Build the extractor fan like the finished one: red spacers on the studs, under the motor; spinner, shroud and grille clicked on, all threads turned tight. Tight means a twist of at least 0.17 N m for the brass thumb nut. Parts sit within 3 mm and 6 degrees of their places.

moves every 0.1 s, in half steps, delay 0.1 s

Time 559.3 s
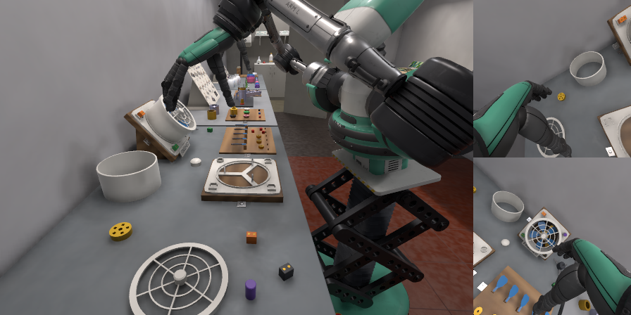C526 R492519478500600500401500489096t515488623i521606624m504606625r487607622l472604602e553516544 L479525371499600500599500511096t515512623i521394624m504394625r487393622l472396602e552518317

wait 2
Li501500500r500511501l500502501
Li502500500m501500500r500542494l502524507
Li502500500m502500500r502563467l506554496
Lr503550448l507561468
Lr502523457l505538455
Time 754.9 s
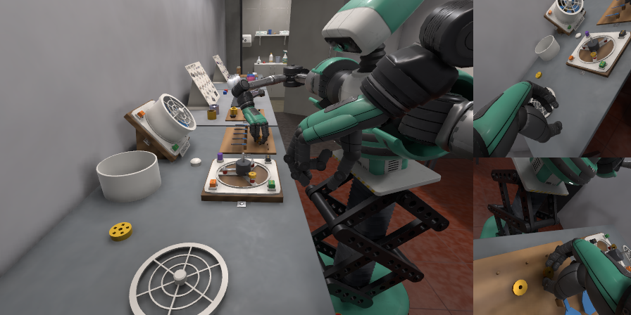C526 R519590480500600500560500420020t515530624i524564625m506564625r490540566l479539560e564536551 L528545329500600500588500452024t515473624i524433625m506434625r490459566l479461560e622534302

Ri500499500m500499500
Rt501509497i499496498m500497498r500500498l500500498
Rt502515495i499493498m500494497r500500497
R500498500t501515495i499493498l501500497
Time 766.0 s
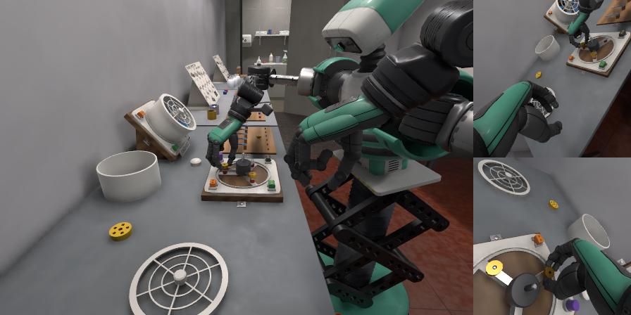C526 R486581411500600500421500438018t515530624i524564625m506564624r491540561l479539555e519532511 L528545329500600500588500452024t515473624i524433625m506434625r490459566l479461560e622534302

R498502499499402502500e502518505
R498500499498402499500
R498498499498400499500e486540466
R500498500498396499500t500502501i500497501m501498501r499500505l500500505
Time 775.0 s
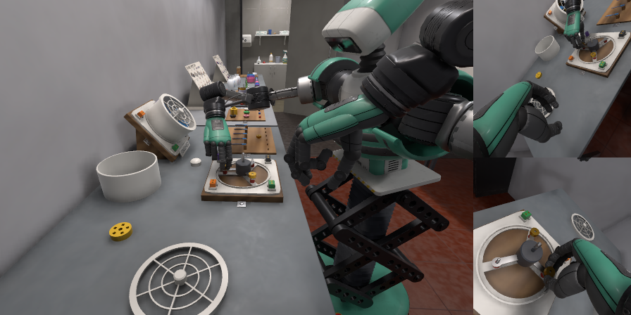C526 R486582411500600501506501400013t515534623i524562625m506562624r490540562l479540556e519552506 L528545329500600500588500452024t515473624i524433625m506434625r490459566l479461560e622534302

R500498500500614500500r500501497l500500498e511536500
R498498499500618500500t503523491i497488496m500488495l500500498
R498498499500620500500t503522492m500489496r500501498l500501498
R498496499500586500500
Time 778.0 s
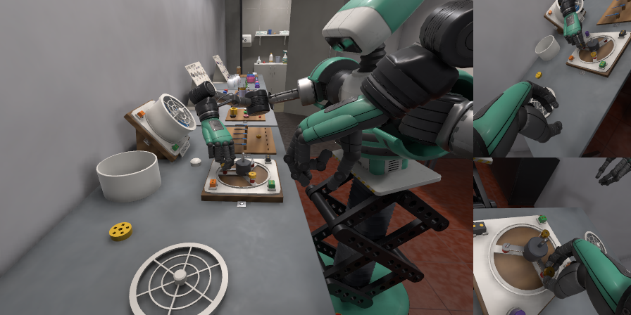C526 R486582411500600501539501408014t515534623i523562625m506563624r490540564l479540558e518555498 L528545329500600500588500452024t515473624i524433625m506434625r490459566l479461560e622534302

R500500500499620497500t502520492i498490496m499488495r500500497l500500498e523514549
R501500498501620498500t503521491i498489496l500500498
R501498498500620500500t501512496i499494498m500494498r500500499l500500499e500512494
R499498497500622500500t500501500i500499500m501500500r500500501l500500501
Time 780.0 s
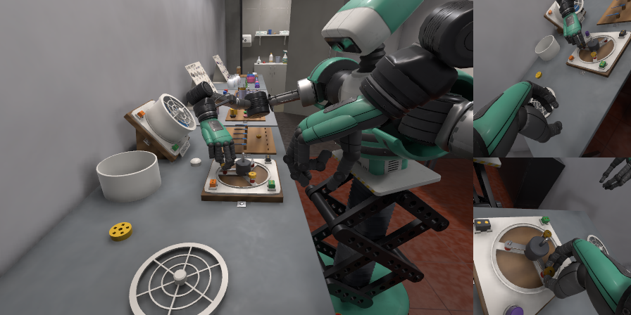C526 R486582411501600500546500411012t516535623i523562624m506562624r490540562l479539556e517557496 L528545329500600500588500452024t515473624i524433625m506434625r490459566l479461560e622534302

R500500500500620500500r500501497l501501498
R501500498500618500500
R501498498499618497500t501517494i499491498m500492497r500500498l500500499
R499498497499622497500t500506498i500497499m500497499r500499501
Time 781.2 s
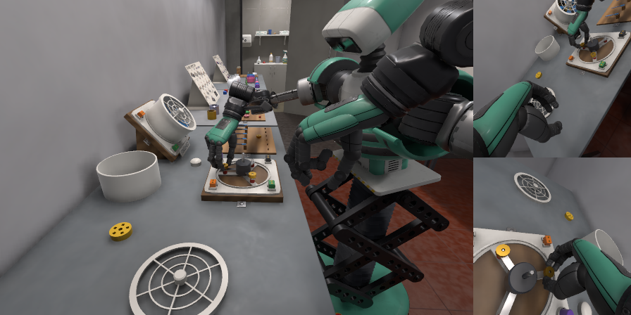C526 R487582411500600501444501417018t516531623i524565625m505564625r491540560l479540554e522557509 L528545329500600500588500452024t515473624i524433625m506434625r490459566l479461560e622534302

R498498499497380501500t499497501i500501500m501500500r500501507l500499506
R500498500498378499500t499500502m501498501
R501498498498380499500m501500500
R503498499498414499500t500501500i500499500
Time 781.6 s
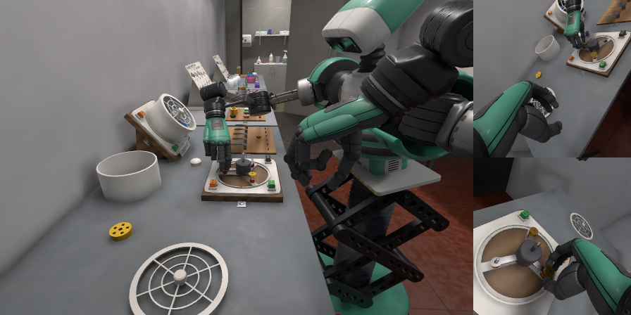C526 R486582411500600500526500403020t515530624i524566625m506564625r491540565l478539558e519557501 L528545329500600500588500452024t515473624i524433625m506434625r490459566l479461560e622534302

R503498499499466502500t501511496i499494498m500495497r499500498l501500498
R501500503502532501500t502520492i499489497m499490496r499500497e507500531
R499500502502588501500t501514495i499493498m499493497l501500497
R501500503500616500500r500500497l501500497
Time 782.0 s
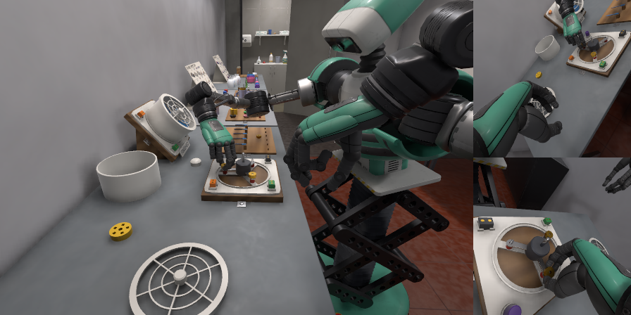C526 R486582411500600500552500414014t515534623i523562624m506562624r490540565l479539558e517556495 L528545329500600500588500452024t515473624i524433625m506434625r490459566l479461560e622534302

R500500500498620499500t502515495i499493498m500492497r500500497
R500500500498618499500t502518493i498491497m500491496l500500498e521516543
R500500500500620500500t502521492i498489497m500490496r500500497l500500498
R501498498500622500500t502521491l500500498
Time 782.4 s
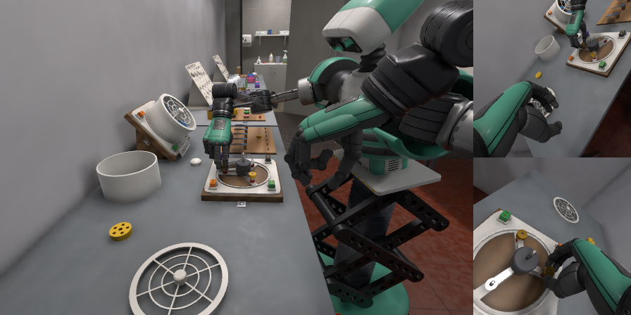C526 R486582411500600500472500404013t516534623i524563624m506561624r490540561l479539555e522558509 L528545329500600500588500452024t515473624i524433625m506434625r490459566l479461560e622534302

R499496497500624500500r500501497l500501498
R498496499498594499500l500501498
R496496498499546502500r500501498
hold
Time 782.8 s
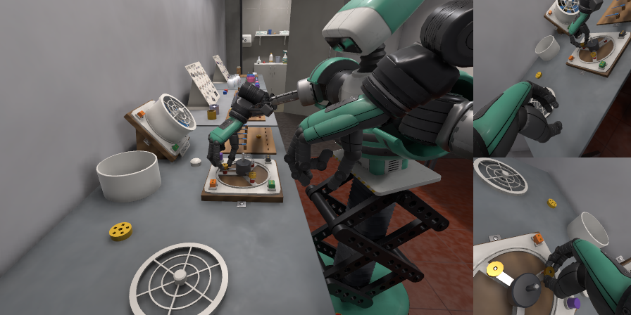C526 R487582411500600499412500453012t515534623i523562625m506561624r490541558l478540553e520559504 L528545329500600500588500452024t515473624i524433625m506434625r490459566l479461560e622534302

R497496501502502501500r500501499l500501499
hold
Rt502520493i498491497m500492497
Rt501510497i499496499m500496499
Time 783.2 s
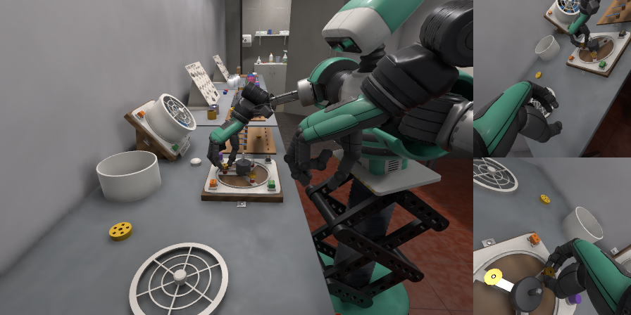C526 R487582411499600500409499459012t515534623i523562625m506560624r490542557l478541551e520559502 L528545329500600500588500452024t515473624i524433625m506434625r490459566l479461560e622534302

Rt500500499i501500500m500500499r500499500l500499500
Rt500499500i500501500m500501500
Rt500499500i500502500m500502500
Rm500502500
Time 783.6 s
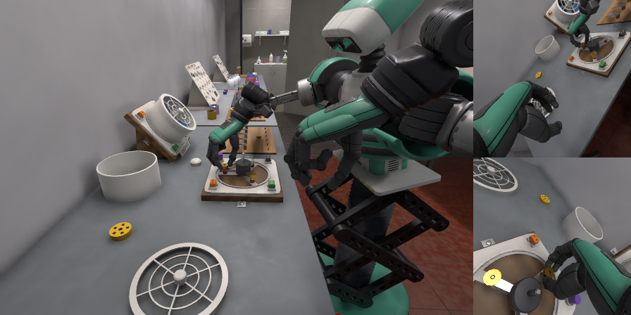C526 R486581411499600500409499459016t515531623i524563625m506562624r490541557l478540551e520559502 L528545329500600500588500452024t515473624i524433625m506434625r490459566l479461560e622534302

Ri500501500
R500502500501468498500
R500504500501420498500t500501499
R498504504500388500500i500499500
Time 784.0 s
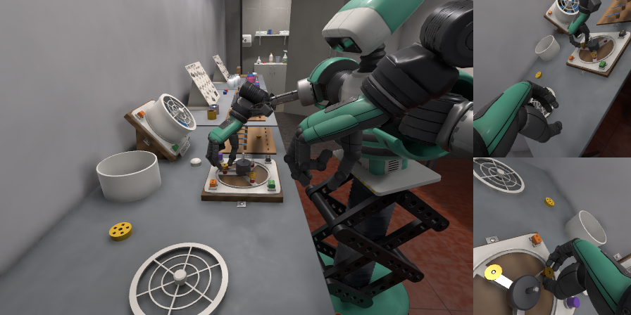C526 R487582411500600501416500445018t516531624i524564625m506563624r490541557l478540551e520559503 L528545329500600500588500452024t515473624i524433625m506434625r490459566l479461560e622534302

R497500503497380501500
R497498501497380501500
R498500499498380499500
R501498498498378499500t499500501i499500500m500498501r500499509l501499508
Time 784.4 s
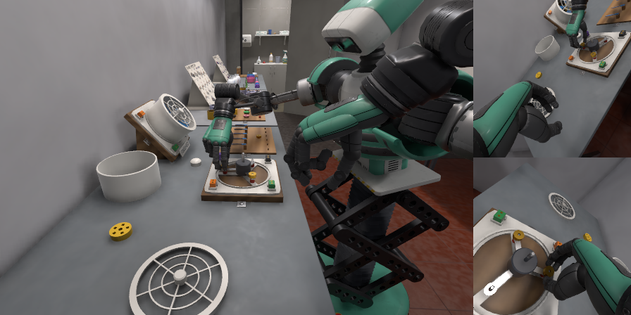C526 R486582411500600501485501401018t516531623i524565625m506563624r490541557l478540551e522558508 L528545329500600500588500452024t515473624i524433625m506434625r490459566l479461560e622534302

R503498499498376499500t499500502i500501500m500502501
R503498499497398501500
R502498501497444501500t500501500i500498500m500499500
R500500500500506500500t501513496i499491498m500491498r500501499l500500499
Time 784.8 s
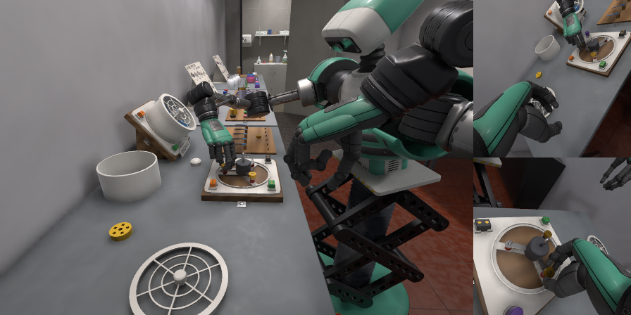C526 R486582411500600500558500419020t515531625i524566625m506565625r490540566l479539559e517556494 L528545329500600500588500452024t515473624i524433625m506434625r490459566l479461560e622534302

R499500502500568500500t503523491i498487496m500487495r500500497l501500497
R499500502500608500500
R499500502500620500500t503521492r500500497l501501497e527506580
R500500500501620498500t503523491i498488496m500488495r500500497
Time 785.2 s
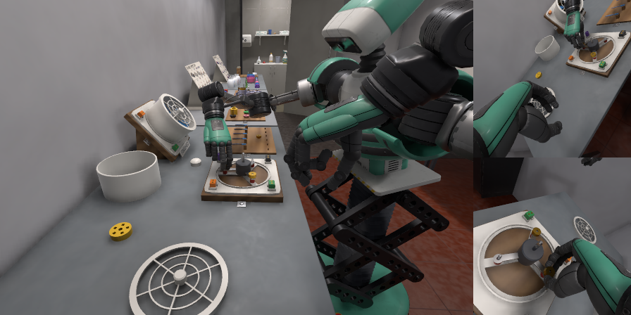C526 R486582411500600500511500401012t515534623i524562625m506562625r490540563l479539556e519559501 L528545329500600500588500452024t515473624i524433625m506434625r490459566l479461560e622534302

R500500500500618500500t502522491r500500497l500500498
R501500498498620499500t501515495i499492498m500492497r500500499l500500499
R501498498498622499500t500504499i500499500m499498500r500500501l500500501
R498496499500610500500t500499500i500501500m499501500
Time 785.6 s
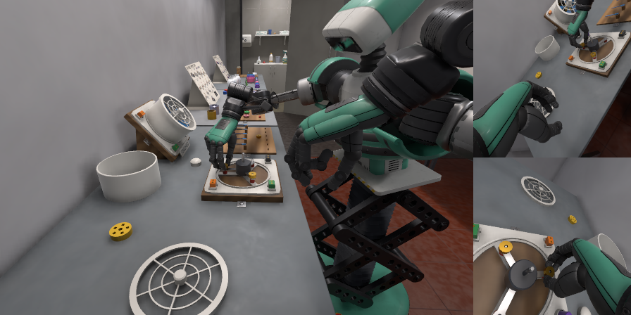C526 R487582411500600500433500426013t515534624i524562625m507562625r490540560l479540554e522558509 L528545329500600500588500452024t515473624i524433625m506434625r490459566l479461560e622534302

R498498499500566500500i499502500m500501500
R497500501500510500500t501499500i499503500m500502500r500500501
R499502502500444500500m500502500
R499502502502400501500i500501500
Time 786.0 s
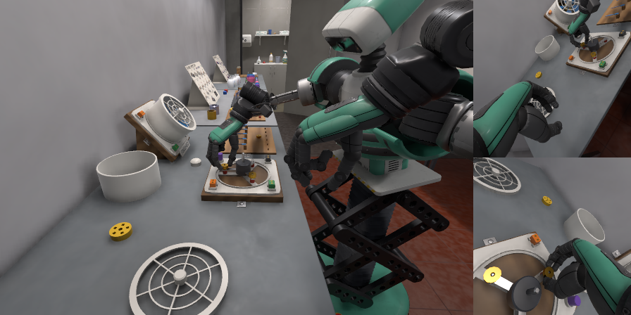C526 R486582411500600499413500451018t515531624i523565625m506563625r491540562l479540556e520558504 L528545329500600500588500452024t515473624i524433625m506434625r490459566l479461560e622534302

R497500501500382500500t500501499i500499499
R496498498498378499500i500498500
R498498499497380501500
R500498500497380501500t499500501i500502500m500498500r500500504l500499504
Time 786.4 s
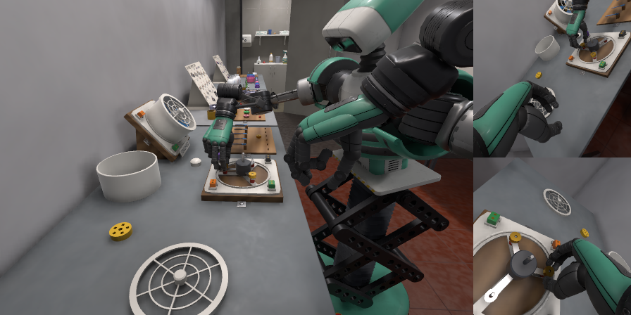C526 R486582411500600501477501403018t516532623i523565625m506564625r491540562l479540556e522558508 L528545329500600500588500452024t515473624i524433625m506434625r490459566l479461560e622534302

R500498500498378499500t500502500i500499500
R501498498498384499500t501513496i499494498m500493497r499501500l500500501
R503498499497424501500t502522491i499488496m500489495r500500497l500500497
R503498499499478502500t502523491i498488496m500489495r500500497l501500497
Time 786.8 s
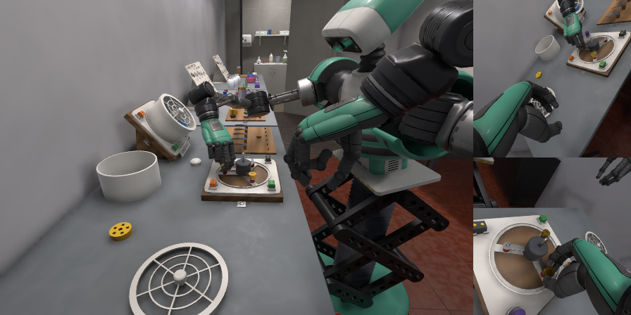C526 R486582411501600500555500417014t516534623i523564625m506562624r490540564l479539558e517556495 L528545329500600500588500452024t515473624i524433625m506434625r490459566l479461560e622534302

R502498501500544500500t502523491i498488497r500500497l501501498e509502541
R502498501500594500500i498489497m500489496r500500497l501501498
R502500501500618500500t501520492i499491497m500492496l500500498
R502500501500620500500t501522491i498488496m500489495r500500497l500500498
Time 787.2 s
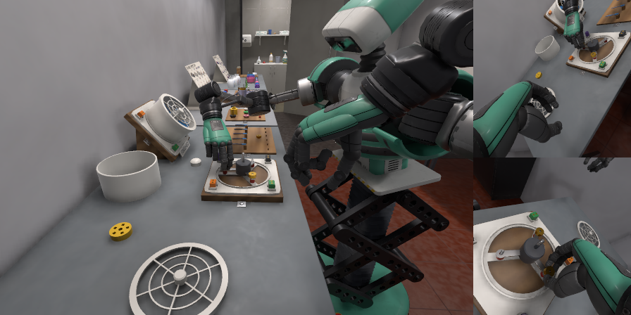C526 R486582411500600500521500402012t516535623i524563625m506561624r490540561l479540555e518556500 L528545329500600500588500452024t515473624i524433625m506434625r490459566l479461560e622534302

R501500498500620500500t501521491i498489496m499490495l500500498e520520536
R501500498498620499500t501518493i498491497m499491496
R499498497498622499500t500508498i499496499m500497499r499500500l501500500
R499496497500620500500t501500500i500501500m501501500r500500501l500500501
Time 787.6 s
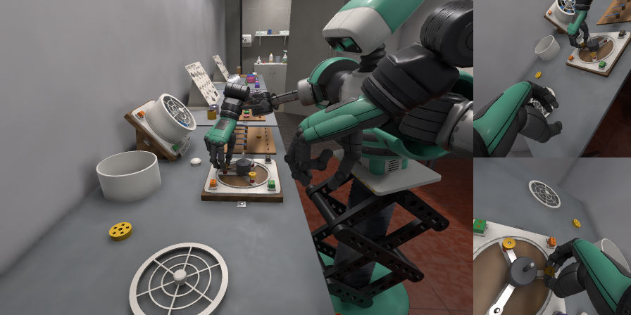C526 R487582411501600500440500420012t516535623i524563625m505561624r490540558l479540553e522560509 L528545329500600500588500452024t515473624i524433625m506434625r490459566l479461560e622534302

R496496498500586500500t500499500i500501500m501502500
R497498501499536502500t500499499i500502500m500502500
R497500501502468501500i500502500m500502500
R499502502502412501500i500501500
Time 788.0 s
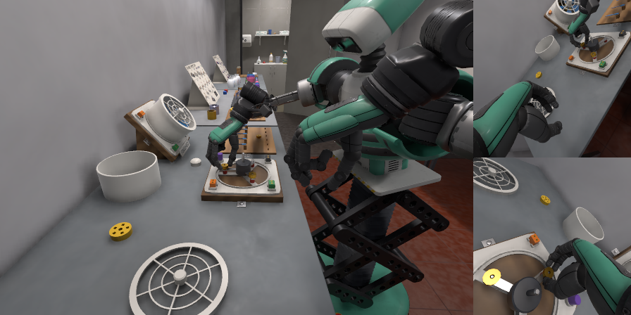C526 R486582411500600499410499455018t515531624i524565625m506563624r491540559l479540554e520560503 L528545329500600500588500452024t515473624i524433625m506434625r490459566l479461560e622534302

R497502501500386500500t501502500i500499500
R497500501499380502500
R498498499497380501500
R498498499497380501500t499500500i500502500m500502501r500500503l500499502
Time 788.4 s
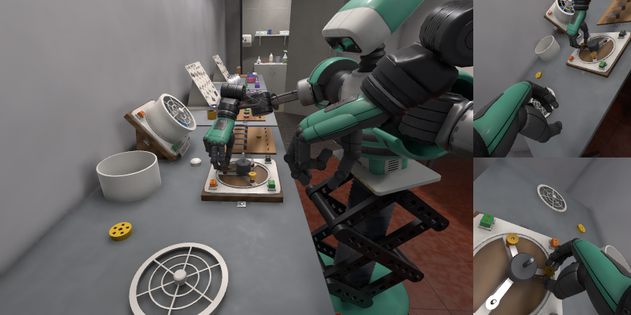C526 R486582411500600501468501405018t516532623i524565625m506564624r491540559l479540554e522559508 L528545329500600500588500452024t515473624i524433625m506434625r490459566l479461560e622534302

R501498498498378499500t499498501i500501500m500500501r500500507l500499506
R501498498498376499500t500508498i499496499m500497499r500500505l500500504
R501498498498406499500t501519494i499490498m500491497r499501500l500501500
R500498500498454499500t502525490i498487496m499488495r500500497l501501497
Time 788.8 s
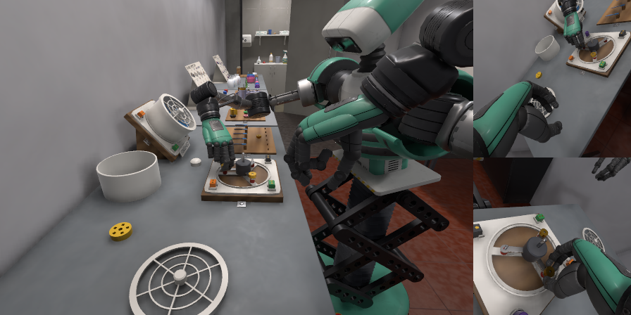C526 R486582411500600500551500414016t516533623i523564625m506563624r491540565l478539558e518558496 L528545329500600500588500452024t515473624i524433625m506434625r490459566l479461560e622534302

R502498501500518500500r500500497
R502500501502578501500t501524490i498488496r500500497l501501498
R500500500502612501500t500515495i499492498m501494498r500500497l500500498e526512584
R500500500500620500500t500516494i499491498l500500498
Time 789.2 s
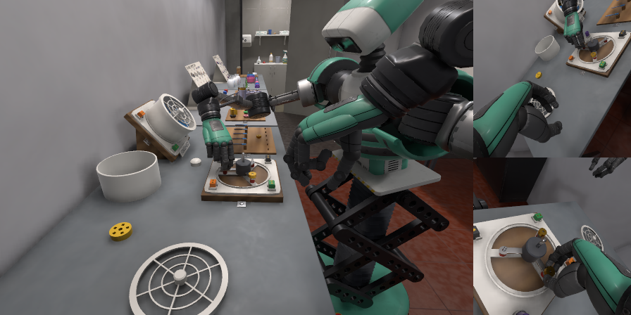C526 R486582411500600500528500404012t516535623i523563625m505561624r490540561l479541555e518558497 L528545329500600500588500452024t515473624i524433625m506434625r490459566l479461560e622534302

R501500498500620500500t501520492i498489497m500491497r500501497l500500498
R501500498499620497500t501523491i498487496m499490496r500501497l500501498
R499500497499620497500t501522491i498489496l500501498
R499498497500622500500t501521492m500492497r499501498
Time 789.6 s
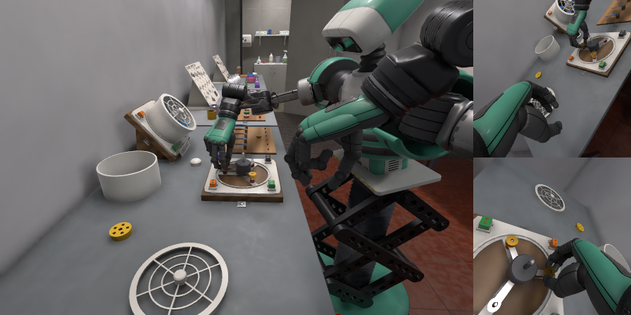C526 R487582411500600500447500416012t516535623i524562625m505561624r490541558l479541552e522558509 L528545329500600500588500452024t515473624i524433625m506434625r490459566l479461560e622534302

R496498498500602500500t500519493i498491497m500493497l500501499
R496498498500558500500r499501499
R496498500502520501500t501518493i499493497m500494497r500502499
Rt501517494i499493498m501495498
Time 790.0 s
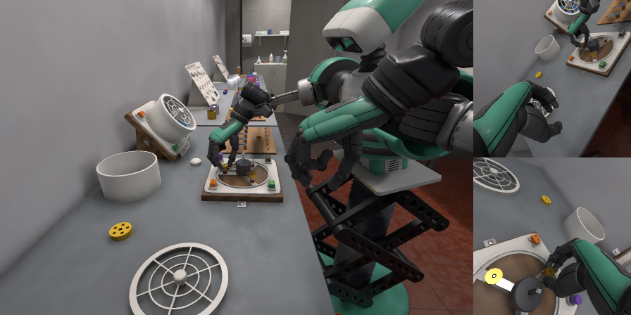C526 R487582411500600499409499458013t515534624i523562625m505561624r490542556l478542551e520559503 L528545329500600500588500452024t515473624i524433625m506434625r490459566l479461560e622534302

Ri499494498
Rt500509497i499496499m500497499
Rt500501500i500499500m499499500r500499500
Rt500499500i500501500m499501500
R497498501t500499500i500502500m500502500
Rt500499500i500502500m500503500
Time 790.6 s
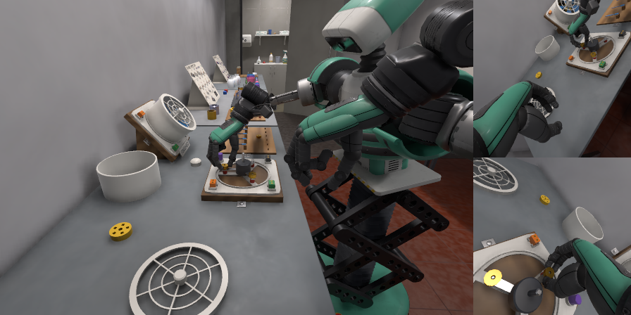C526 R487582411499600499409499458016t516531624i524563625m505561625r490542556l478542551e520559502 L528545329500600500588500452024t515473624i524433625m506434625r490459566l479461560e622534302

Ri500502500m500502500
Rt499500499i500500499
Ri500499500
R500502500500478500500
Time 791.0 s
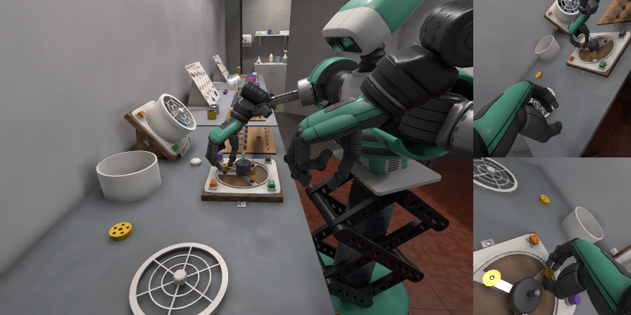C526 R486581411499600500409499459020t515530624i524564624m505564625r490542556l478542551e520559502 L528545329500600500588500452024t515473624i524433625m506434625r490459566l479461560e622534302

R499502502501430498500
R498502504500394500500i500499500
R497500503497380501500
R497500501497380501500
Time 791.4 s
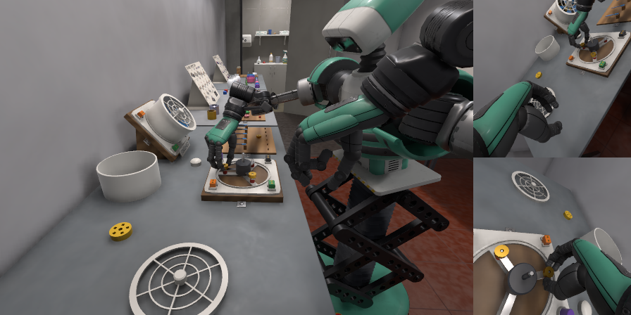C526 R486582411500600501442500419019t515530623i524564625m505564625r490542556l478542551e522558508 L528545329500600500588500452024t515473624i524433625m506434625r490459566l479461560e622534302

R498500499498380499500
R501500498498380499500t500501501i500501500m501498501r500498510l501497509
R503498499497378501500t500502501m501497501
R502498501497390501500t500500501i500501500m501500500
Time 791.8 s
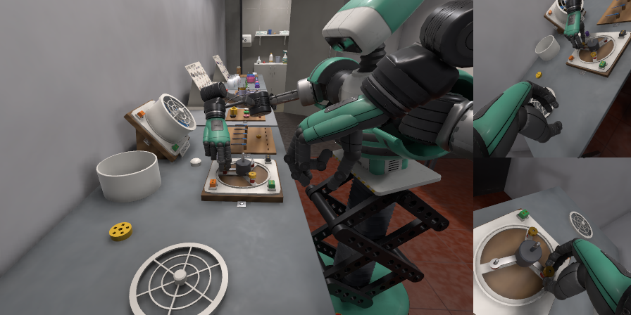C526 R486582411500600500524500403019t515530624i524565625m506563625r490540561l479540556e520558503 L528545329500600500588500452024t515473624i524433625m506434625r490459566l479461560e622534302

R502498501500434500500t501506498i499495499m500497498r500500502l500500501
R502498501500492500500t502516495i499490498m500493497r500501498l500500498
R501500503502556501500t502523491i498488496m499489495r500500497e512506550
R501500503500600500500t502517494i499492498m499492497r500500497l501500497
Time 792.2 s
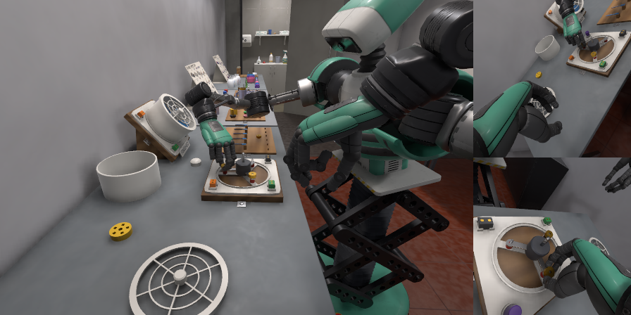C526 R486582411500600500553500415014t515533624i524562625m506562625r490541564l479539558e517556493 L528546328500600500588500452024t515473624i524433625m506434625r490459566l479461560e622534302

R501500503500618500500r500500497
R500500500500620500500t503518493i498490497m500490496r500500497l501501498
R501500498500620500500t503520492i498488496m500489495r500500497l500501498e519518532
R501498498498620499500t502516494i498491497m500492496
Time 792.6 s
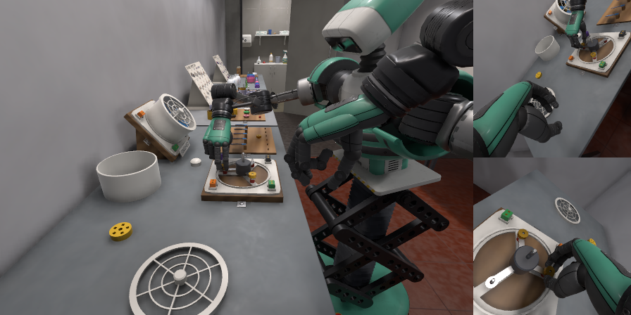C526 R486582411500600501474501403012t516535623i524562625m506561624r490540561l479540555e521557507 L528545329500600500588500452024t515473624i524433625m506434625r490459566l479461560e622534302

R499498497498622499500t500506498i499497499m500498499r500500501l500499500
R499496497500616500500t499500500i500501500m500501500l500499501
R498496499500576500500t500500499i500502500m500502500
R497498501502524501500t500500499i500503500m500503500
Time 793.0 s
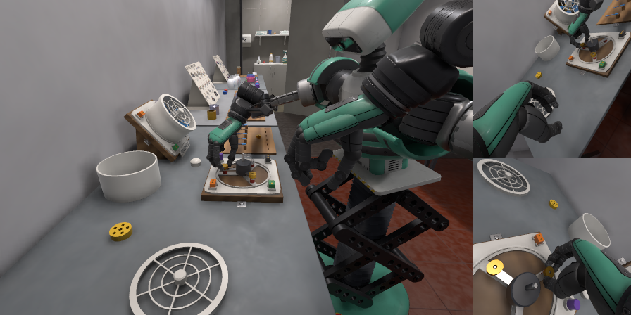C526 R487582411500600499412500453015t514532624i524563625m506562624r490540561l479539555e521560504 L528545329500600500588500452024t515473624i524433625m506434625r490459566l479461560e622534302

R497500501502456501500t501500499
R497502501500406500500
R499502502500382500500
R497500501497378501500t500502500
